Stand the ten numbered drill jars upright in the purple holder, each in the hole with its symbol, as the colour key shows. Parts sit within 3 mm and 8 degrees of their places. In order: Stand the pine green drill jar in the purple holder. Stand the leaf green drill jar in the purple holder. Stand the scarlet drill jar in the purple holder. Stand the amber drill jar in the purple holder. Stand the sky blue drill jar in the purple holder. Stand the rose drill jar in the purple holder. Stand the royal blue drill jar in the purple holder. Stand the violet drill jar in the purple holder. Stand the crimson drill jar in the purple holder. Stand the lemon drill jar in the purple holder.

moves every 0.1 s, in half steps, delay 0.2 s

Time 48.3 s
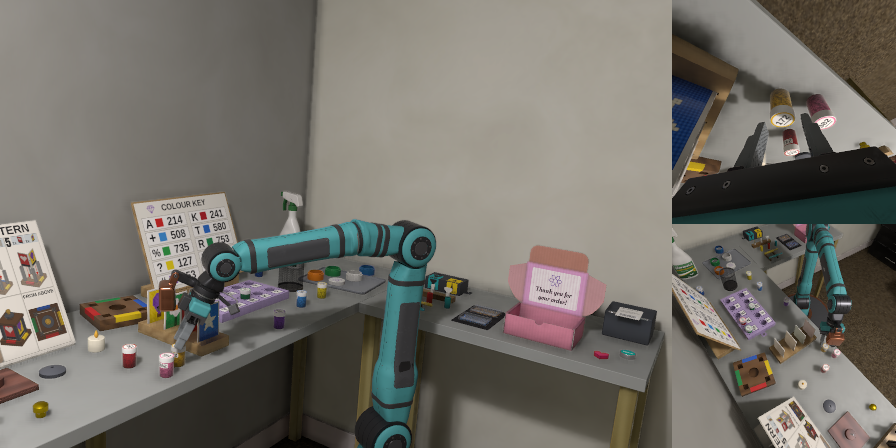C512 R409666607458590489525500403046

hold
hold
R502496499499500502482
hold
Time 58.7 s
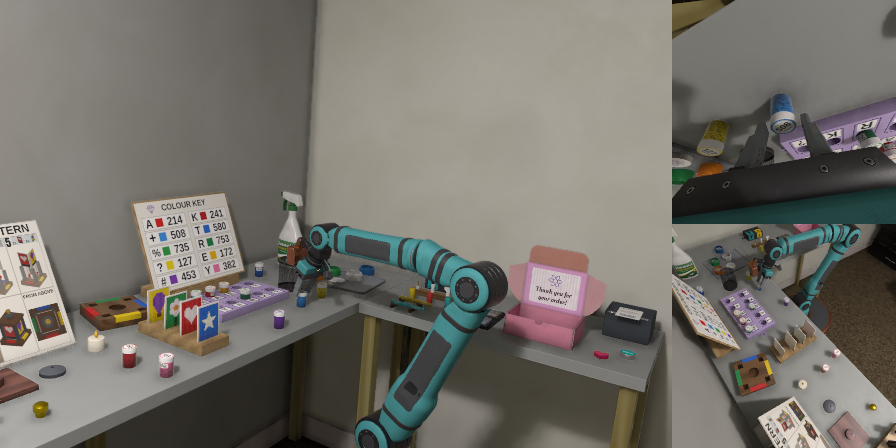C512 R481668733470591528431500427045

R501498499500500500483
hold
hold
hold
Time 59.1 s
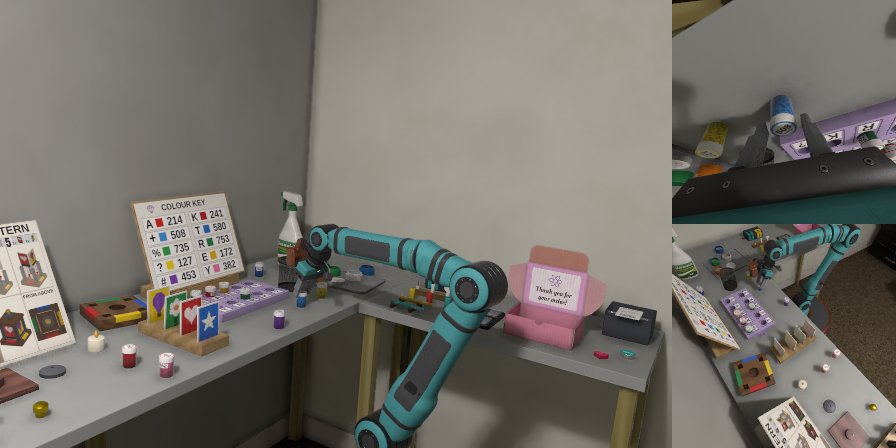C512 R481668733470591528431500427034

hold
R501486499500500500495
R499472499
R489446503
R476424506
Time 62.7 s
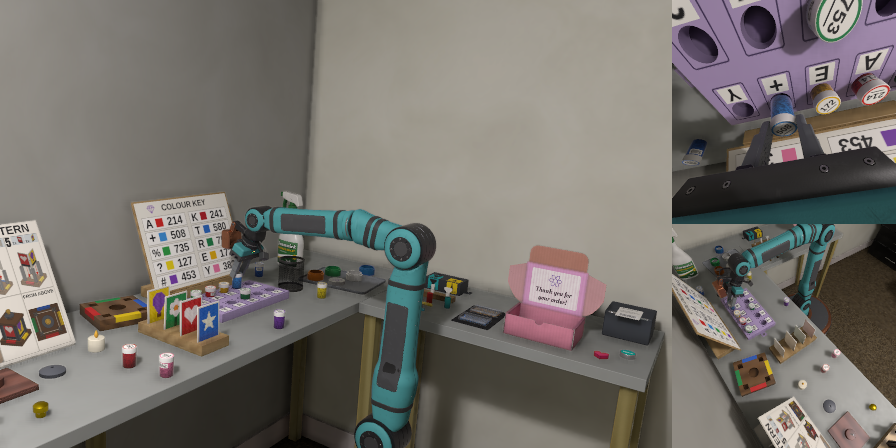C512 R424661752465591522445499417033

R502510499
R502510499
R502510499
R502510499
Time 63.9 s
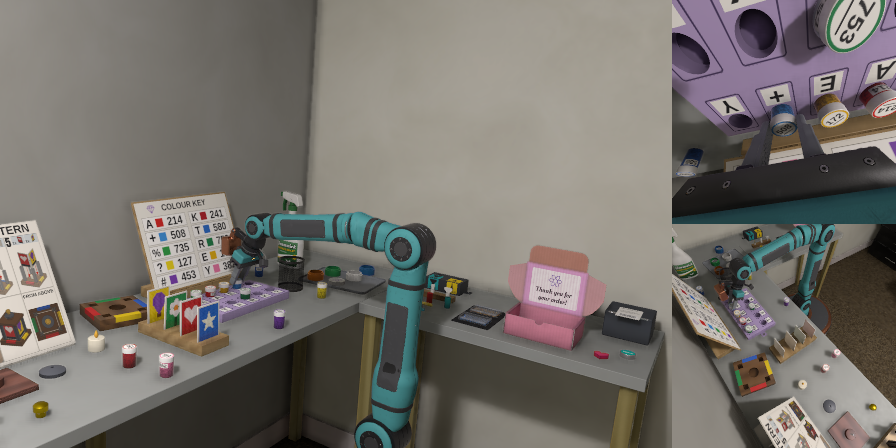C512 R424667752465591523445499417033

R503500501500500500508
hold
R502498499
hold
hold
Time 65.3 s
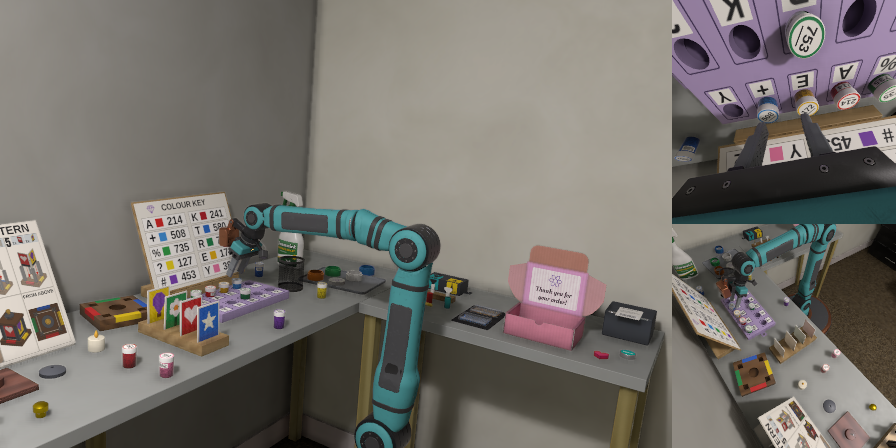C512 R422656740463591521451500413046

R486470373500476500500
R486472372498476501500
R488472373498476501500
R488474373499476503500
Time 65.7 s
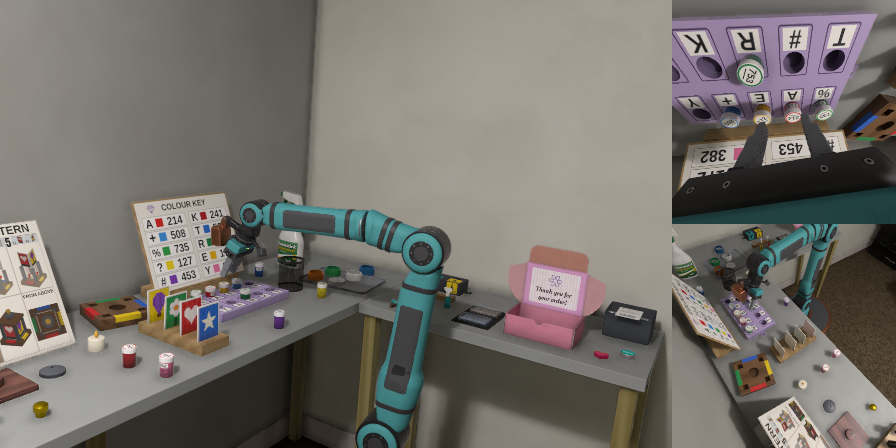C512 R420650717461591516464501407046

R489474373499476503500
R487476373498474501500
R488476371498474500500
R487478372498476500500
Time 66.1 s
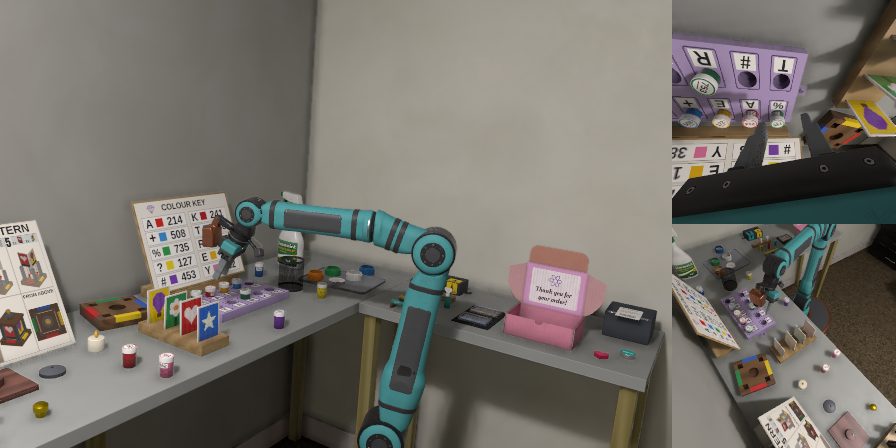C512 R417646694458590510479501402046

R488478370498476502500
R489480370498476502500
R489484370498474502500
R489490370498474500500
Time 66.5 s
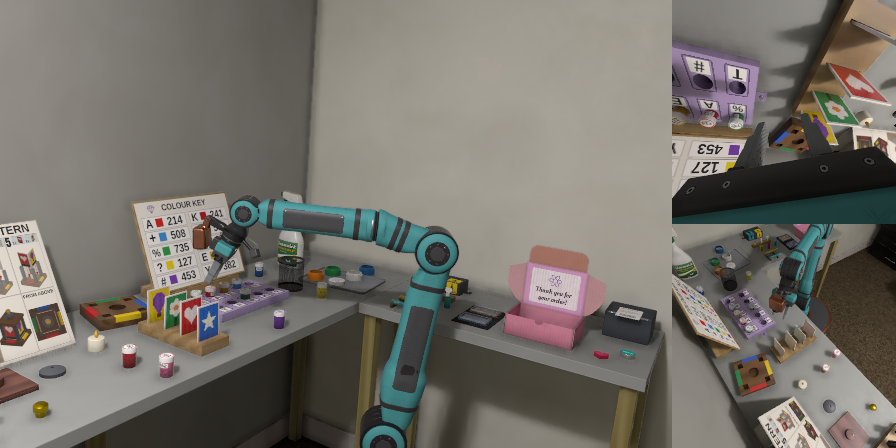C512 R415642671457590503494500400046

R488496370498474500500
R487504369498474500500
R488510369498476502500
R490516370498476502500
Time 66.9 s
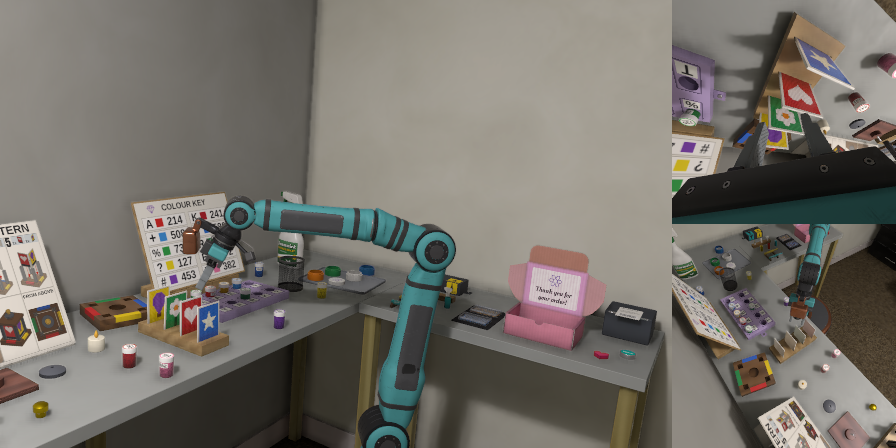C512 R412640647457590496510500401046

R490522371498474502500
R492528374498474500500
R493534375498474500500
R491542377498476499500
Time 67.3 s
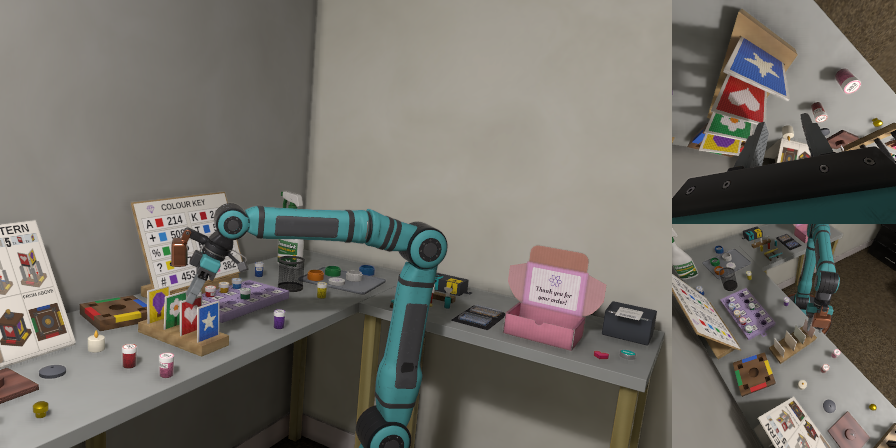C512 R410644623458590489526500403046

R490548381499476502500
R490556394499478502500
R490560409497482501500
R490554440498488499500
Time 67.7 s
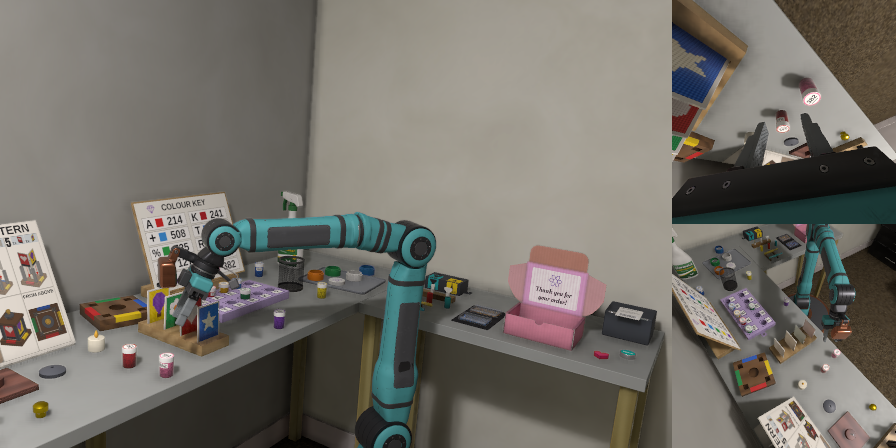C512 R408652601460590483540501408046

R490540466
R496520487
hold
hold
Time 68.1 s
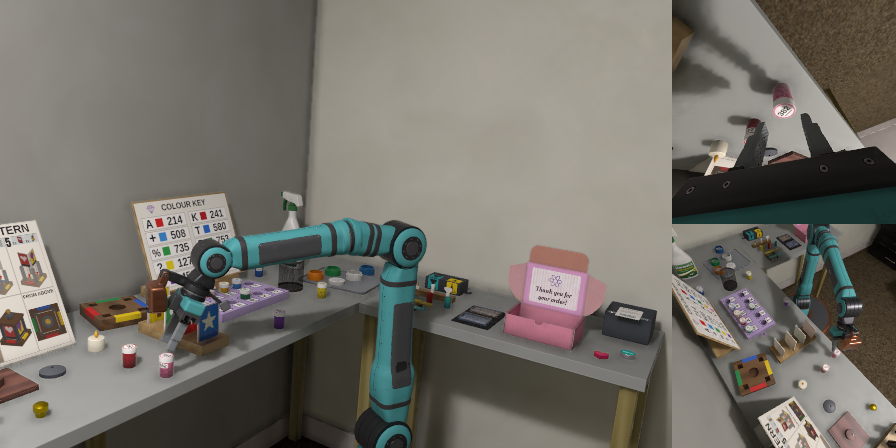C512 R406661591461590480546500411046

hold
R503510499
R504524500
R504532500
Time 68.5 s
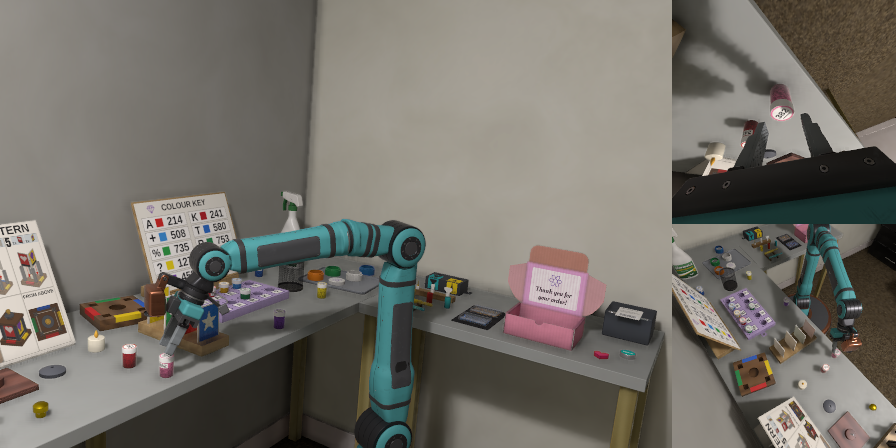C512 R406662590461590480546500411046

R503528499
R503518499
hold
hold
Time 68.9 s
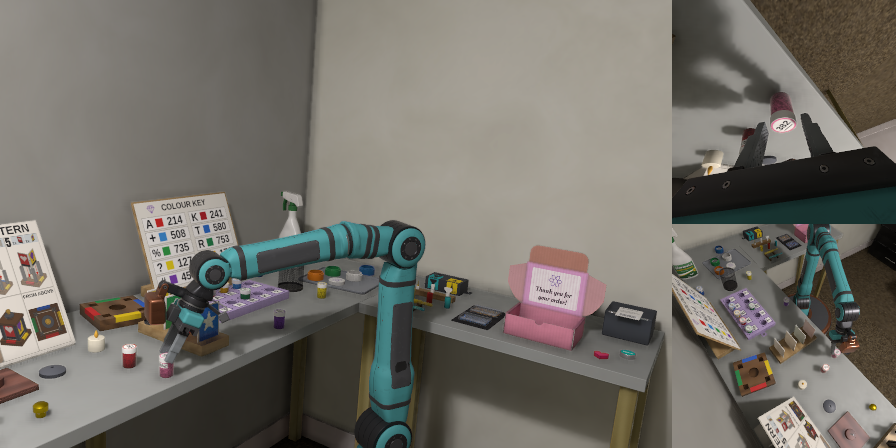C512 R406668590461590480546500411046

hold
R502498501499500502482
hold
hold
hold
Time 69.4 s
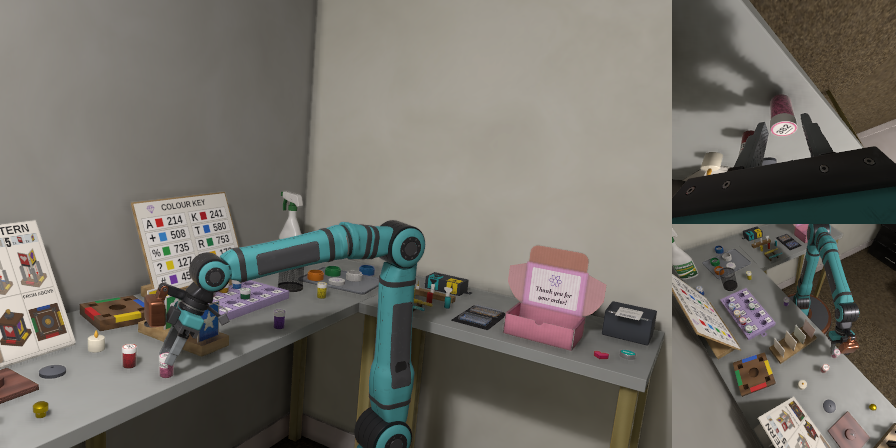C512 R406668590461590479546500411036

R503490499
R504476500500500500494
R511452508500502500500
R524426524500504500500
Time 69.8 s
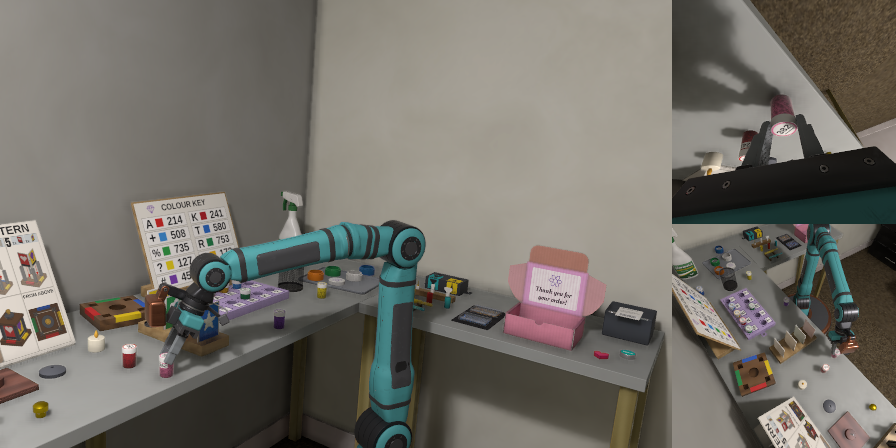C512 R406668591461590479546500411034

R541412546500510500500
R558412567500514500500
R568428584501518498500
R574442593501520498500
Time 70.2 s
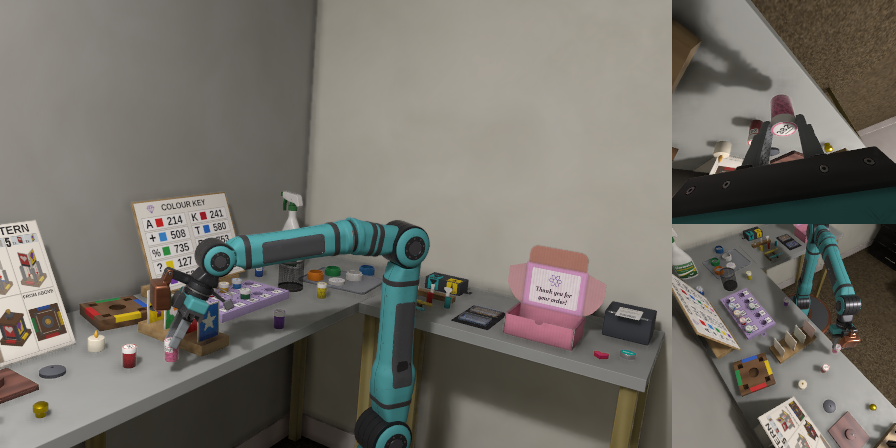C512 R411655596460590481543500410033

R575456599501522498500
R575464606501522498500
R572472611501522498500
R568480615502524499500
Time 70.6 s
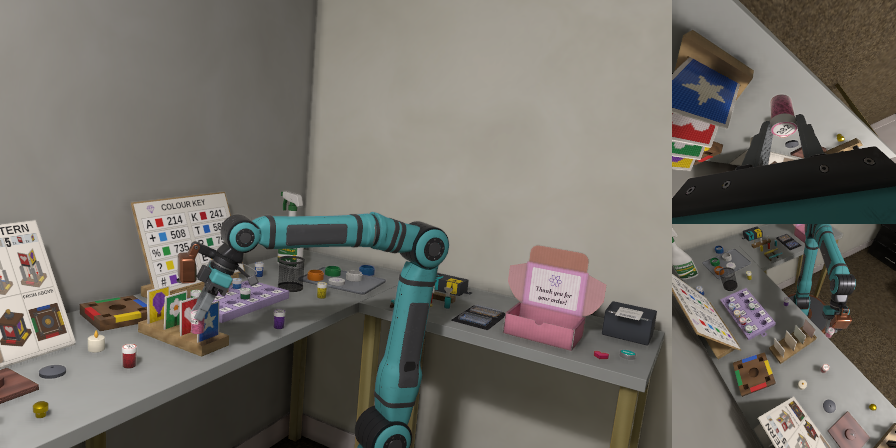C512 R424645613459590485531499405033

R561486620502526499500
R554492623502526498500
R544496628502524498500
R532498630502524500500
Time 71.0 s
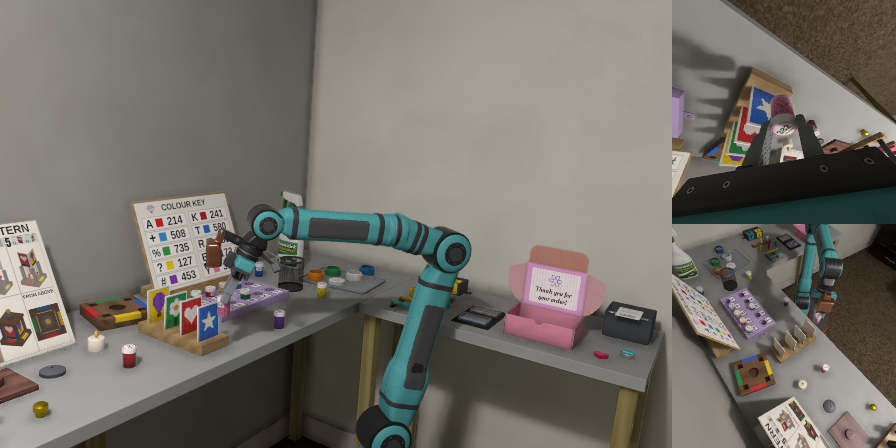C512 R436641635458590492516499401033

R522500633502526500500
R513500633502526500500
R504502634502526500500
R498502636502524500500
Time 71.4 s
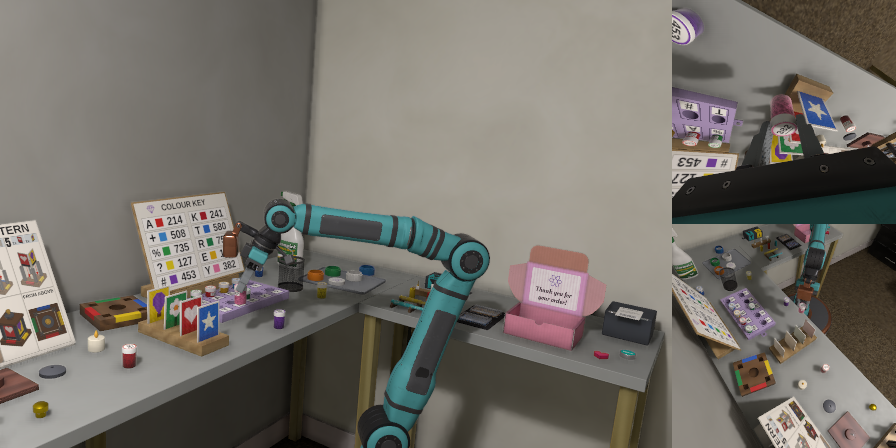C512 R441641659457590498501498400033

R493504637502524500500
R490504635502524500500
R489506634504526499500
R488506636504526501500
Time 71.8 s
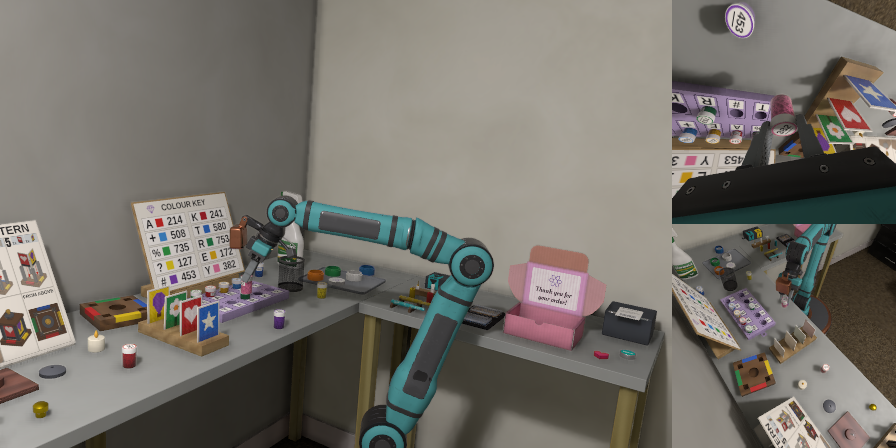C512 R441641684457590505485498401033

R488506635504524501500
R487506635502524501500
R487508635502524499500
R489512637502524499500
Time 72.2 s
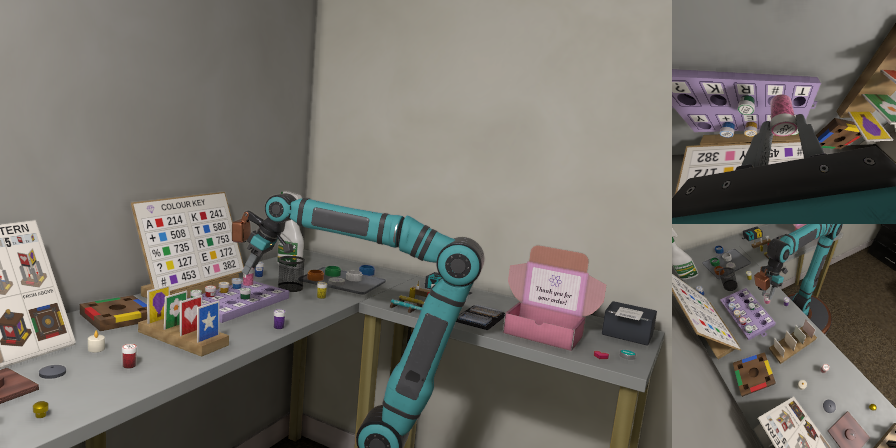C512 R439643709458590512470499404033

R487514635503524501500
R487516634503524501500
R486522632503524501500
R485528633503524501500
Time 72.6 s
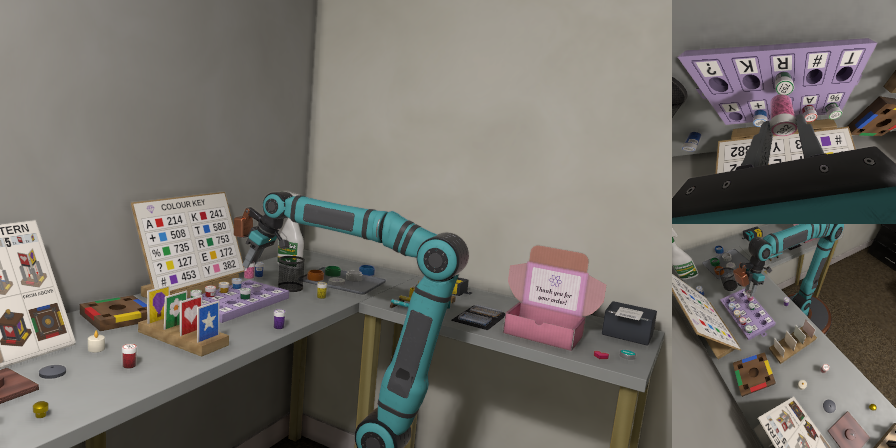C512 R436645733460590518456499410033

R487538624503522501500
R488550611503518501500
R492554579502514499500
R495550545
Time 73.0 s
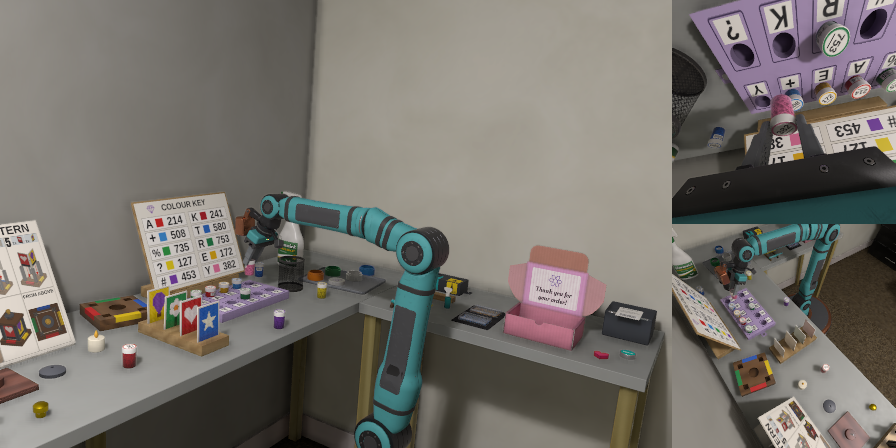C512 R434651757463590524444499417033

R499534518
hold
R500504500
hold
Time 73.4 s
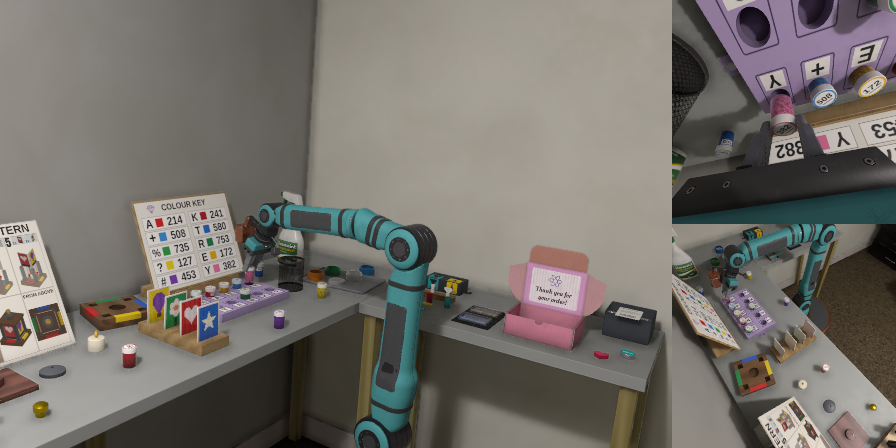C512 R433659765465590526440500420033

hold
R502498499
hold
R502500499501500502500
R502502499
R502504499
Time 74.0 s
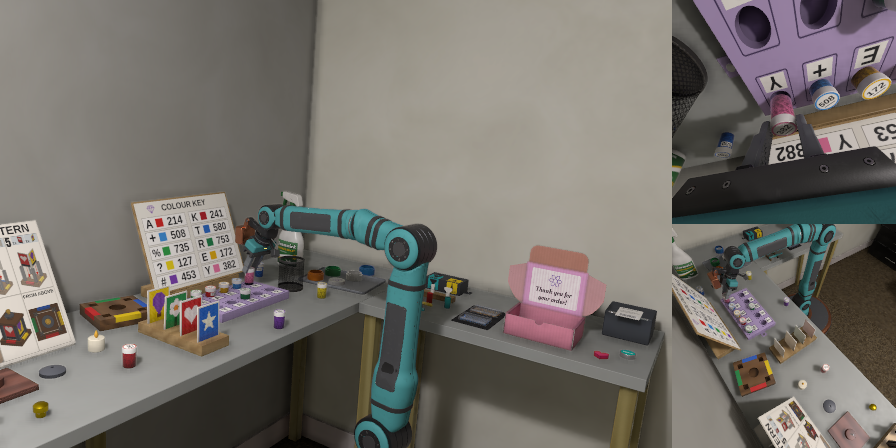C512 R433660765465590526440500420033

R502508499
R502510499
R502510499
R502510499
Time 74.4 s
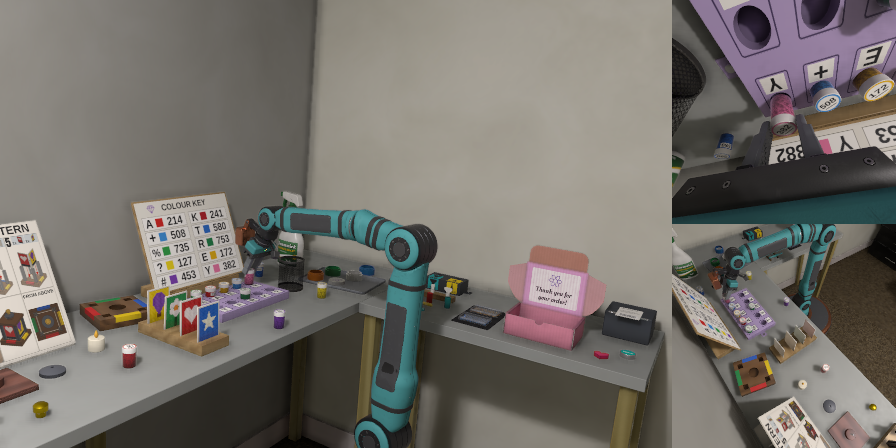C512 R433662765464589527440500420033

R502510499
R502510499
R502510499
R502510499
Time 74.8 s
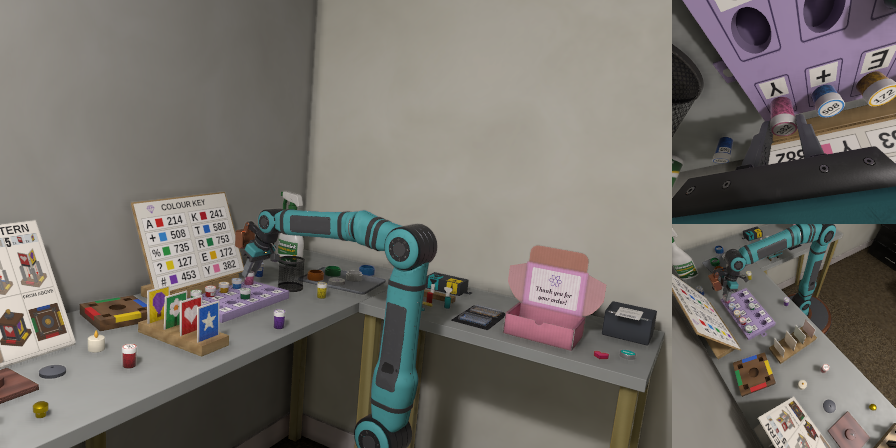C512 R433664765464590527440500420033

R502510499
R502508499
R502508499
hold
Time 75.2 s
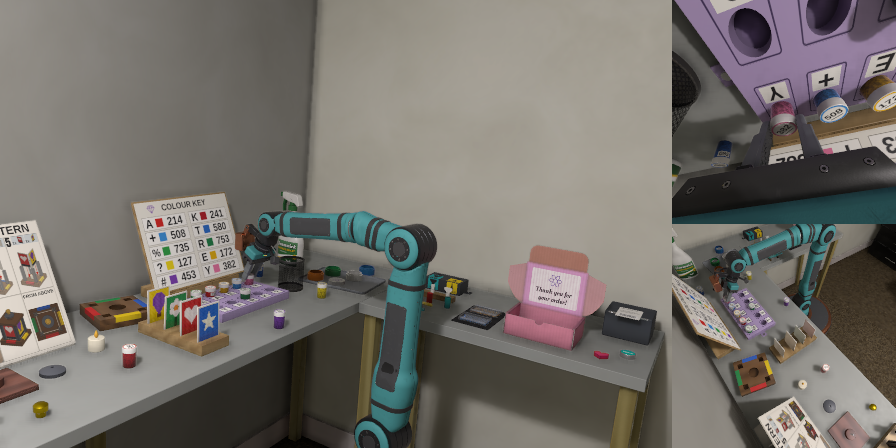C512 R433666765464590527440500420033

R502502499
hold
hold
R502500499500500500510
R502500499500500500508
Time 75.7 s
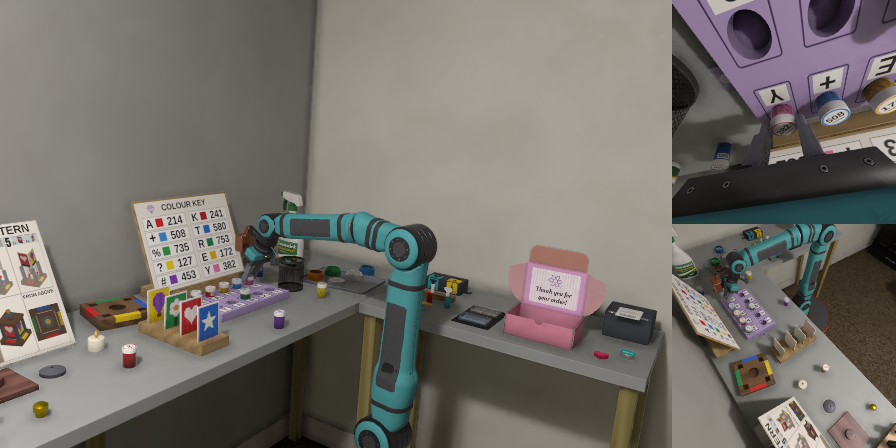C512 R433667765464589527440500420033

hold
hold
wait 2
R502484499
R503468500
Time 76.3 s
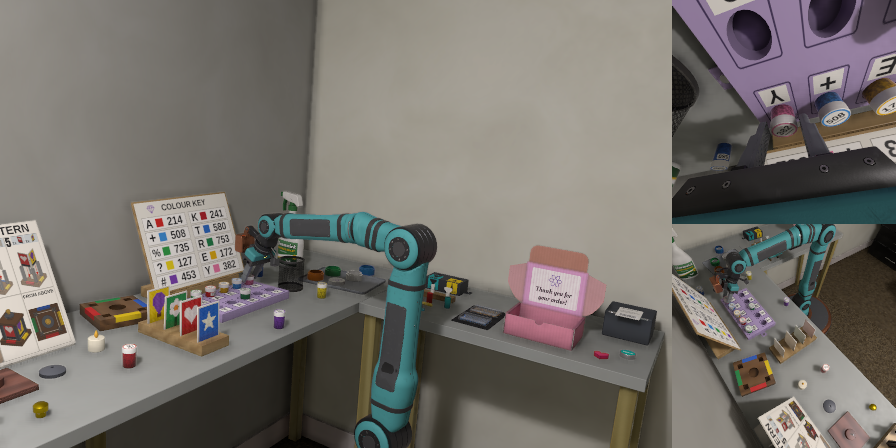C512 R433667765464589527440500420041

R503452508500502500500
R503448520500506500504
R505454554500516500500
R509468584500526500500
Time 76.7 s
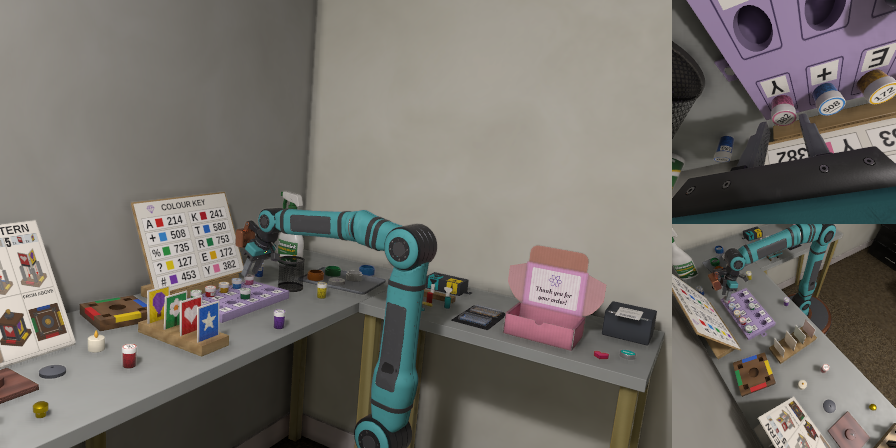C512 R433660767465589527439500421041

R514482612500534500500
R515490624500536500500
R514496630500538500500
R514500630503538500500
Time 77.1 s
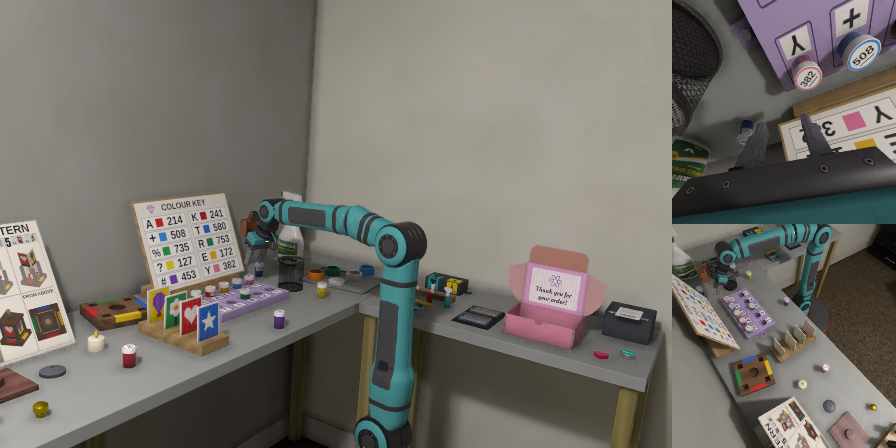C512 R435656785470590533425499434045

R512510621503534500500
R508516608503530499500
R505524576503520499500
R501524544503512499500
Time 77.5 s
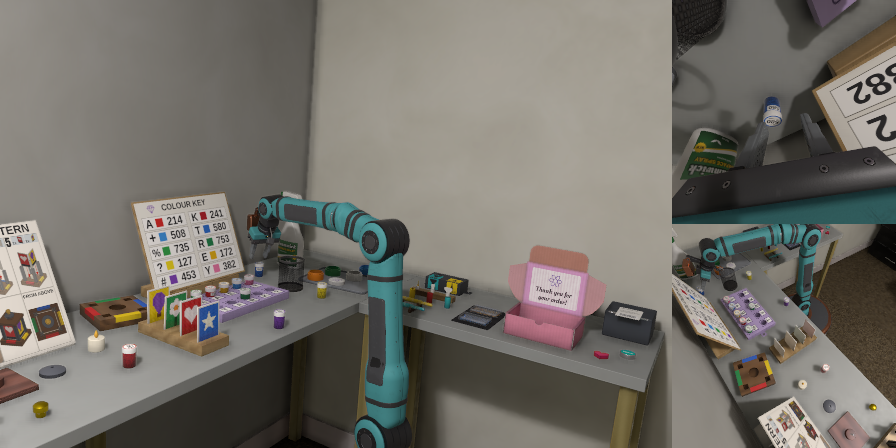C512 R436658808478590539412500452045

R501516516
R500506504500502500500
hold
hold
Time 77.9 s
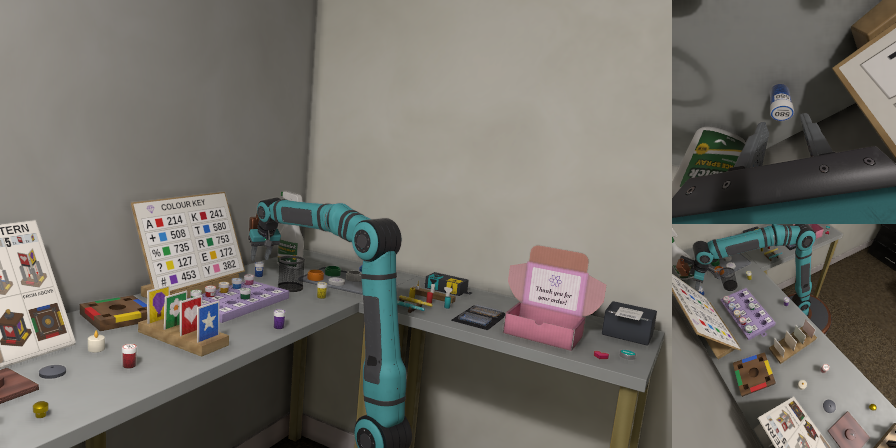C512 R437662814481589540410500456045

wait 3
R501510498
R503522499
R503530499
R503528499
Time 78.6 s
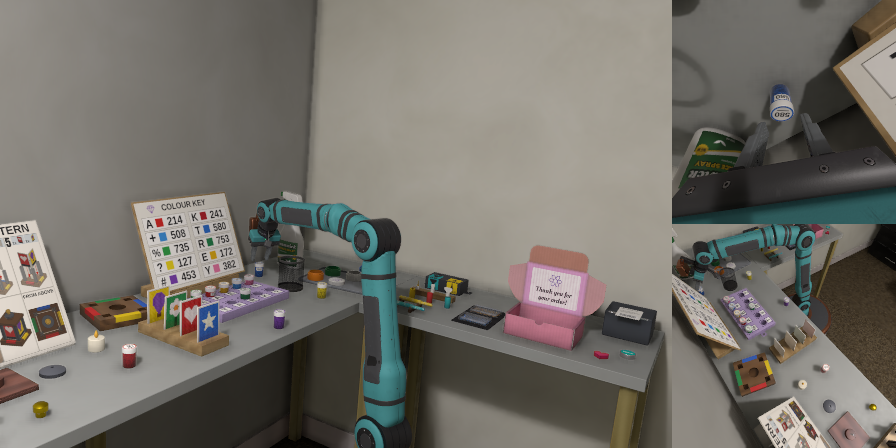C512 R436663814481590540410500456045

R501520498
hold
hold
hold
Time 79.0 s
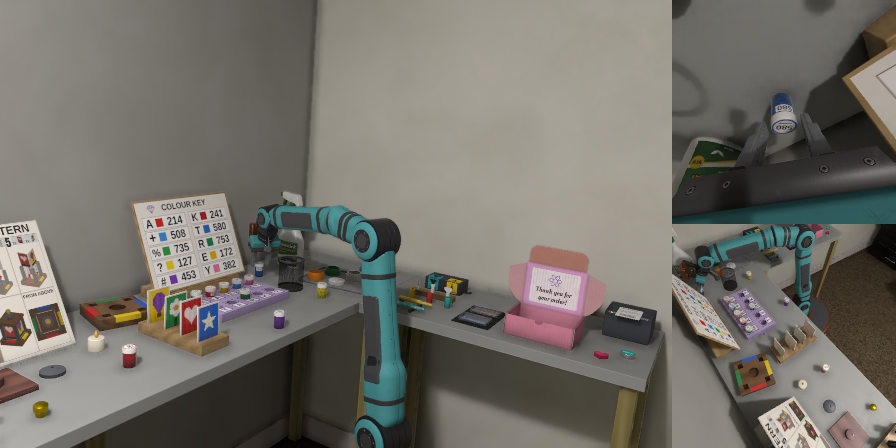C512 R436668814481590540410500456045

R501498498500500500483
hold
hold
hold
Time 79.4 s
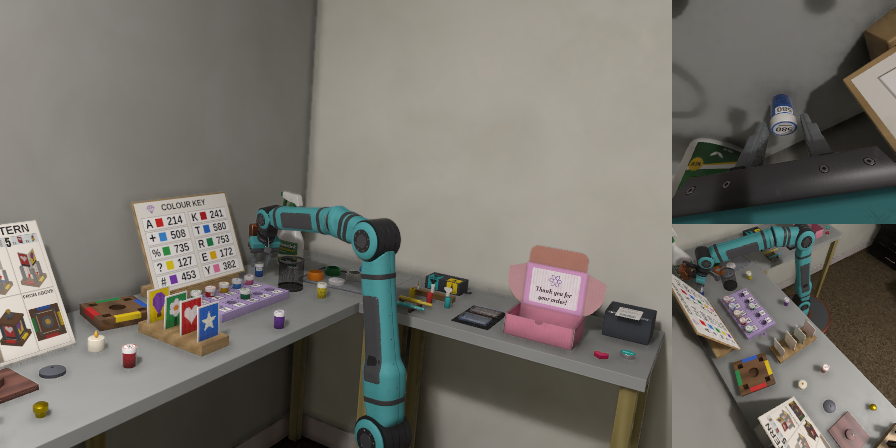C512 R436668814481590540410500456034

R503490499
R501478498500500500494
R501454489500498500500
R496428471502494501500
R493414446502490501500
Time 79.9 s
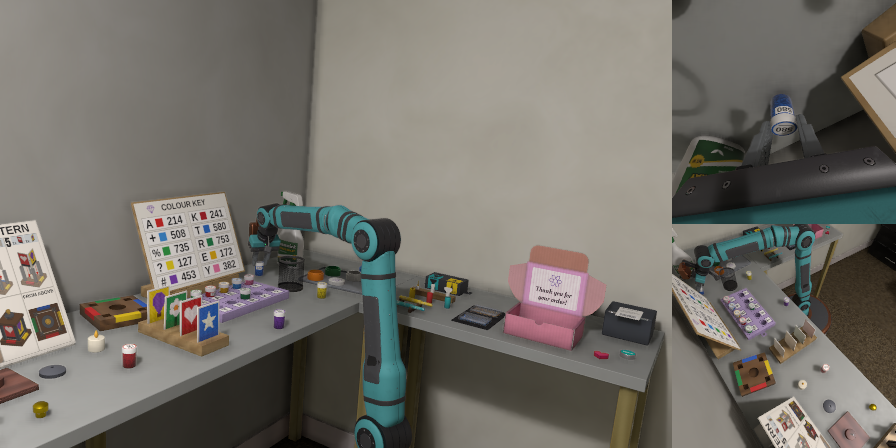C512 R436665814481590540410500456034

R488414420502486501500
R484426401500482500500
R482444387500480500500
R481462379499478502500
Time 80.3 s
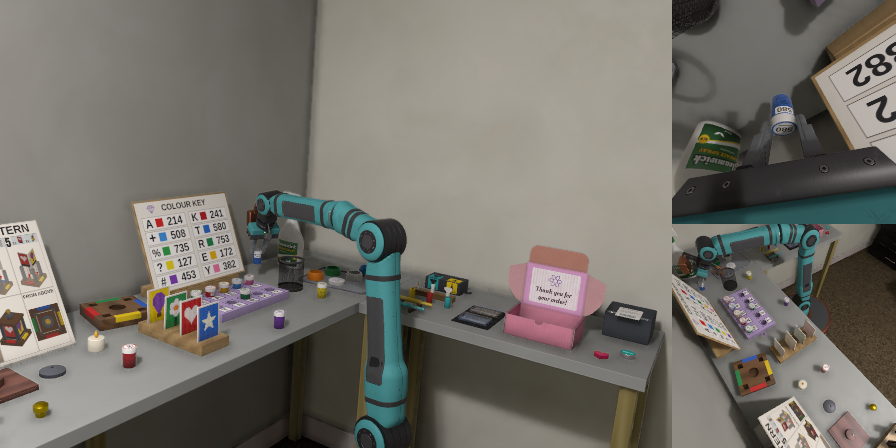C512 R434650801477589539414500449034

R481476374497478501500
R481484373497478501500
R478492372498476499500
R480496371500476500500
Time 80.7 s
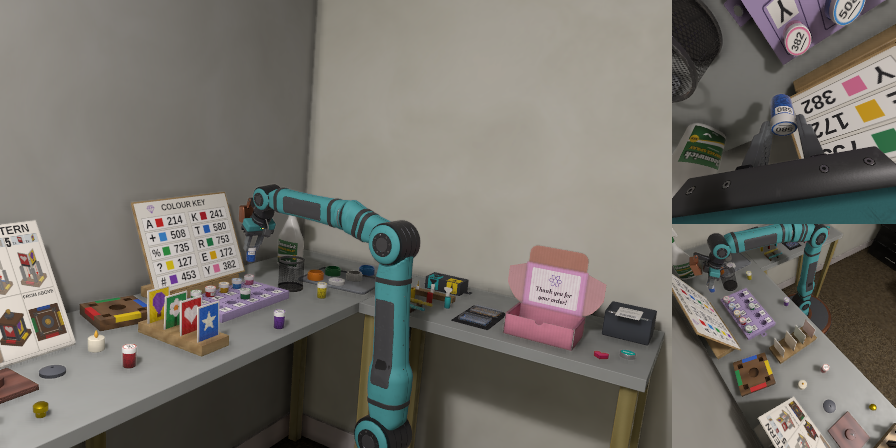C512 R430645779472589535422500438034

R479500371499476502500
R481500370499478501500
R480500373499476501500
R481502371499476501500
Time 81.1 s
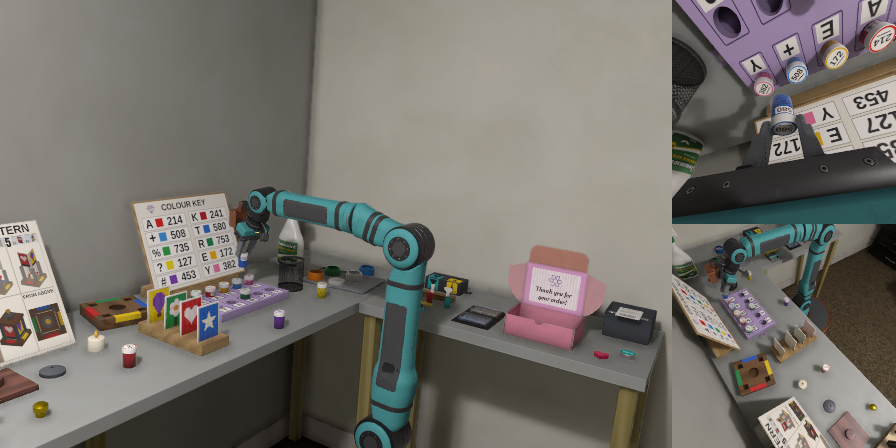C512 R426644755467589531432500427034

R481502371498476501500
R479506371497476500500
R479510371497476500500
R479518374498478501500
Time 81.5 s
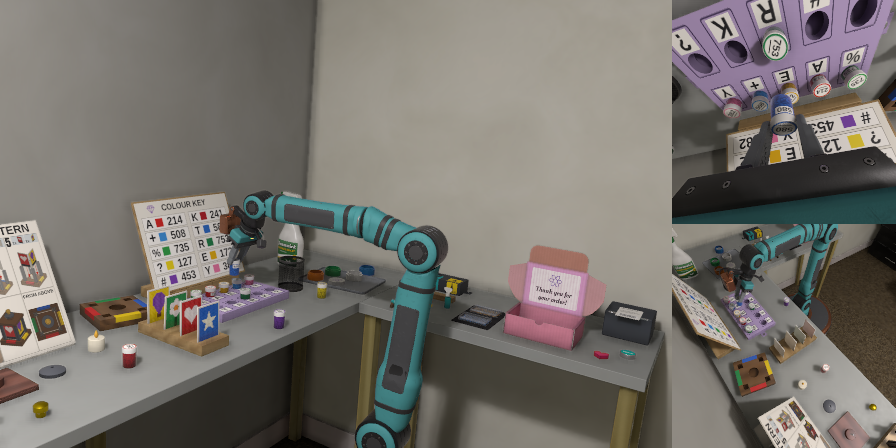C512 R423645731463589526444501417034

R480524373500478500500
R483536383498480501500
R485550399498482501500
R490554429498486501500
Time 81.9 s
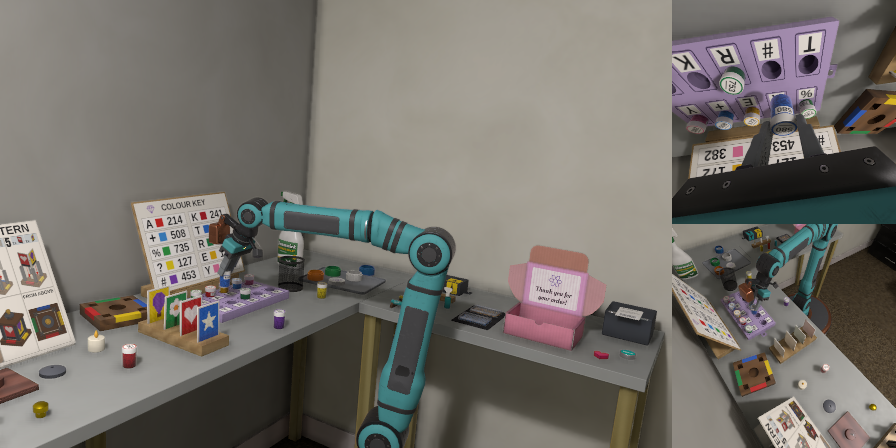C512 R419650708460589521456501410034

R495546460
R500532485
R502516495
R502504499
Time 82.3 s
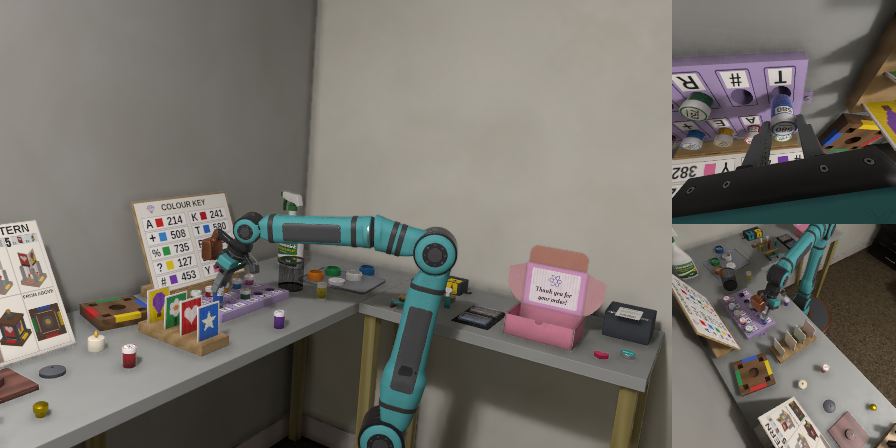C512 R417659699459589517462500408034

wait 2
R502498499
R502500499
R502504499
R502506499
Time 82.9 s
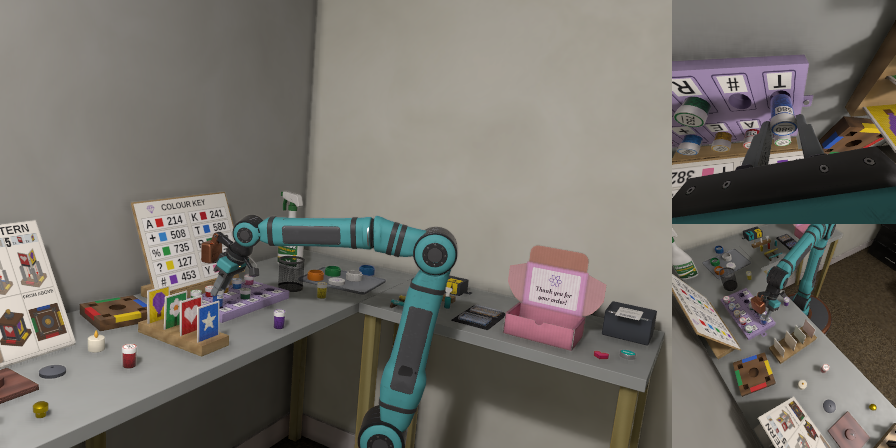C512 R417660699459589517461500408034

R502508499
R502508499
R502510499
R502510499
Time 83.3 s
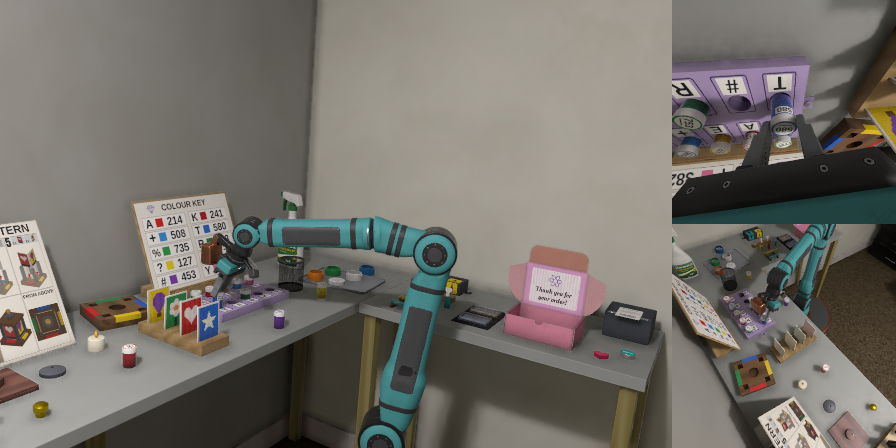C512 R417661699459589517461500408034

R502510499
R502510499
R502510499
R502510499
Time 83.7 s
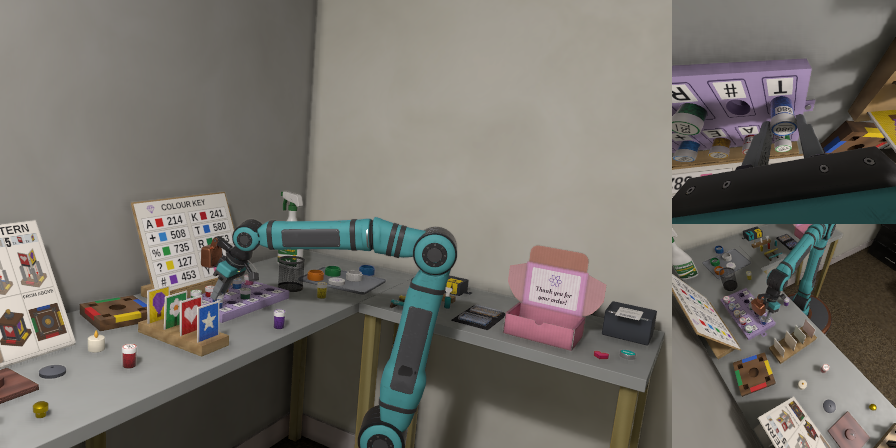C512 R417664699459589517461500408034

R502508499
R502508499
R502506499
R502504499
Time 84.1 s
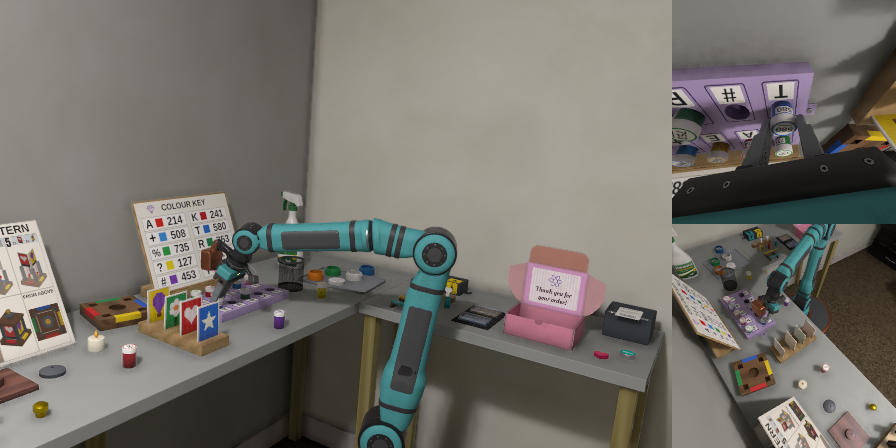C512 R417666699459589517461500408034

hold
hold
R502500499500500500510
R502500499500500500508
hold
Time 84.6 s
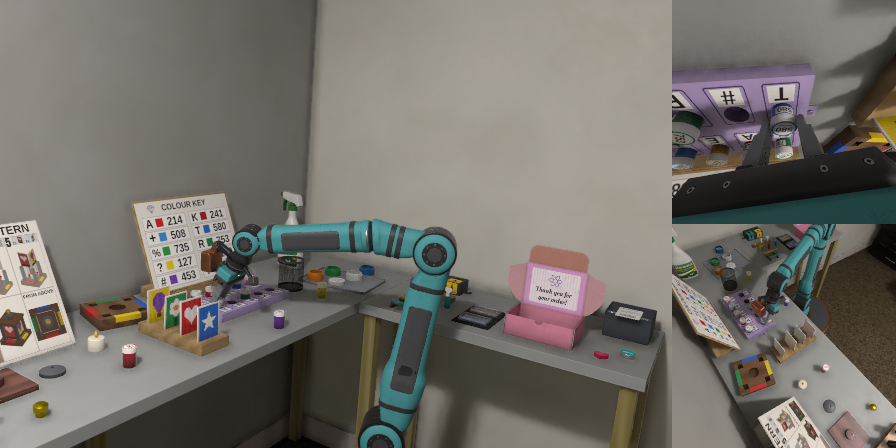C512 R417667699459589517461500408034

hold
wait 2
R504484498
R504470498
R509454496500498500500
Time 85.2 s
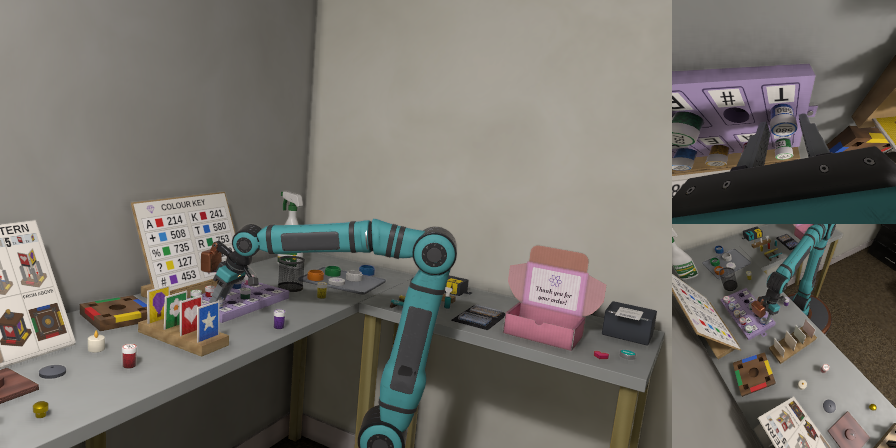C512 R417667699459589517461500408042

R519450494500498500504
R548454485499494498500
R576468473499492498500
R602480464499488498500
